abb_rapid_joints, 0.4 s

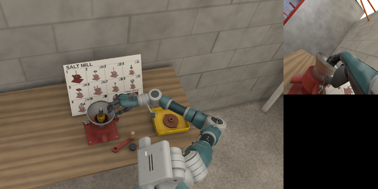R joints 29 61 -37 95 144 -42 -83, 545 -165 937, 31 62 -72, 34 64 69, 36, tips 15 22 124, 23 73 125, 6 72 125, -10 41 63, -22 40 56. Torso joints 675. Base. Camera -87 302 2153, 42 -43 -80, -61 -78 10
MoveAbsJ [28.8,61.2,-37.4,95.0,143.9,-41.7,-83.0], vmax, fine, tool0;
g_MoveTo 35.7;
Set_thumb [15.0,21.8,124.5];
Set_index [23.3,72.7,125.2];
Set_middle [6.5,72.2,125.1];
Set_ring [-10.1,40.7,62.6];
Set_little [-21.6,39.8,56.0];
Set_torso [674.9];
Set_base [0.0,0.0,0.0];

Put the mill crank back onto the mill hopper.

MoveAbsJ [29.2,61.4,-37.4,95.2,143.7,-41.7,-82.3], vmax, fine, tool0;
g_MoveTo 38.8;
Set_thumb [15.1,19.8,124.5];
Set_index [23.3,73.6,125.2];
Set_middle [6.4,73.7,125.1];
Set_ring [-10.1,40.0,65.6];
Set_little [-21.0,38.7,59.4];
Set_base [0.1,0.0,0.0];
